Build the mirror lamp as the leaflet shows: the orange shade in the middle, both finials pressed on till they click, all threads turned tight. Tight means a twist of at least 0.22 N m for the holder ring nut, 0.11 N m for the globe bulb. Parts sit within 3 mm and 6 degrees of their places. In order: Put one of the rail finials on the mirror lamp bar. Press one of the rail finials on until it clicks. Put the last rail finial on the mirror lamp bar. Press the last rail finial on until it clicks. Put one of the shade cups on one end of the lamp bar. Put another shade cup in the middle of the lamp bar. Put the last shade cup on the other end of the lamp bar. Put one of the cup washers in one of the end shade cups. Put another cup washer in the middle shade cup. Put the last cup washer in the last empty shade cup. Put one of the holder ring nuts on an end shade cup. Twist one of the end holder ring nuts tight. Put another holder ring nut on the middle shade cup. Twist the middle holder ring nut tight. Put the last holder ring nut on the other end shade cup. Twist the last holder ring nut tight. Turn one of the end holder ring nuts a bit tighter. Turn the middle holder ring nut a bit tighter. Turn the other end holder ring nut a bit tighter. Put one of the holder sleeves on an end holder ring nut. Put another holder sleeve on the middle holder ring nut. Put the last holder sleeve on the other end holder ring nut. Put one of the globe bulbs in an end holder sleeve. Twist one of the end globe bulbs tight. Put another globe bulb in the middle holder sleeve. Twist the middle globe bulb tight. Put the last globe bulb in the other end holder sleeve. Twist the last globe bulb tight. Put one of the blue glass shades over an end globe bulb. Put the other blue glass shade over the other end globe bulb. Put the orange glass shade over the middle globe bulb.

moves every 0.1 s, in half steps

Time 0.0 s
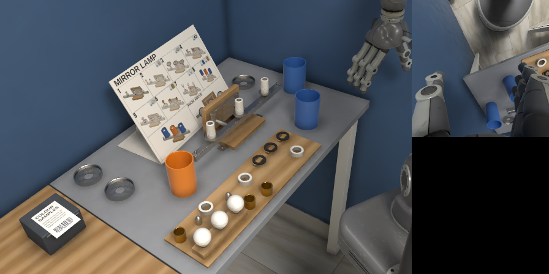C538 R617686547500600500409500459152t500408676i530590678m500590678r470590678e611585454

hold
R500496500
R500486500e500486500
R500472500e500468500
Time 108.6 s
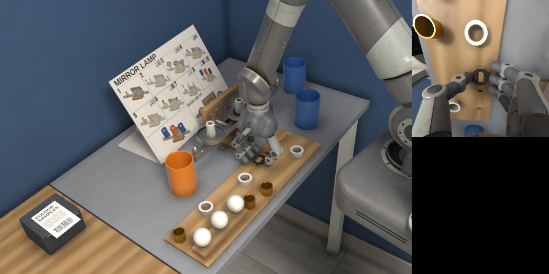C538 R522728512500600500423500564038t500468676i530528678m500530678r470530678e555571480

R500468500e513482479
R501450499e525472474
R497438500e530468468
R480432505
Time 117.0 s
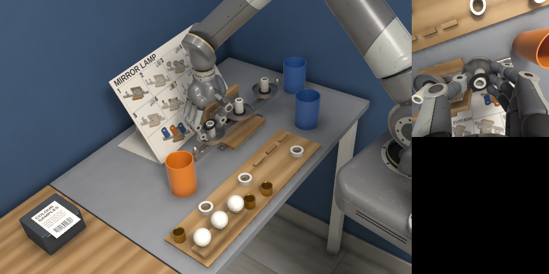C538 R487706525500600500414500450033t500471676i530528678m500527678r470527678e554576486

hold
Rt500499500
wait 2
R500496500
R500494500
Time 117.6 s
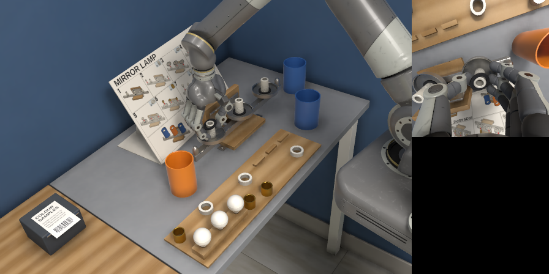C538 R487706525500600500414500450033t500470676i530528678m500527678r470527678e554575486

hold
hold
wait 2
Rt500502500i500499500m500499500r500499500
Rt500503500i500497500m500497500r500497500
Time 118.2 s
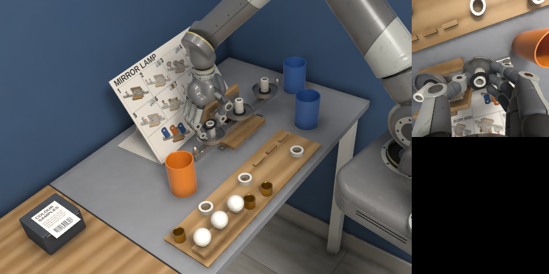C538 R487705525500600500414500450033t500470676i530527678m500527678r470527678e555575486

Rt500501500i500499500m500499500r500499500
Rt500502500m500499500r500499500
Ri500499500m500498500r500499500
hold
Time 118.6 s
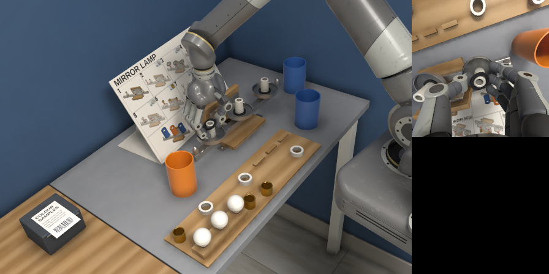C538 R487705525500600500414500450030t500473676i530526678m500526678r470525678e555575486

Rt500502500
Rr500499500
Ri500499500r500499500
R501498501m500498500r500499500
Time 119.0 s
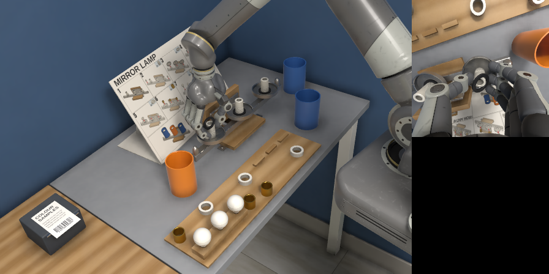C538 R487705525500600500414500450028t500474676i530525678m500525678r470524678e555575486

Rt500502500i500499500r500499500
R501496499r500499500
Rt500500501
R500496500
